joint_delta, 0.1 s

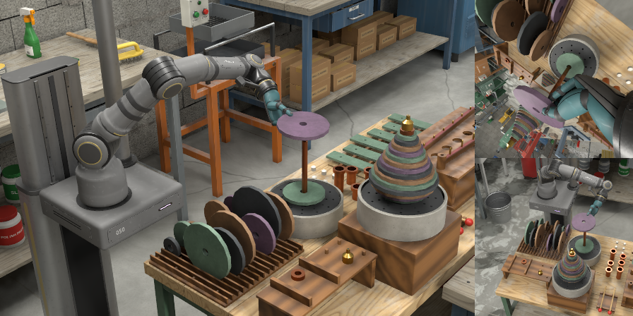R joints -33 42 55 84 -93 95 -67, 403 375 287, 96 -23 15, 14 -4 -99, 6, tips 13 26 105, 18 44 106, 3 45 105. Torso joints 579. Base. Camera 1501 -949 1089, -62 63 -47, 73 68 -4

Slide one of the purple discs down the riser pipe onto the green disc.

R481525484505465496521494t503528488i498482491m501491496 B500500500
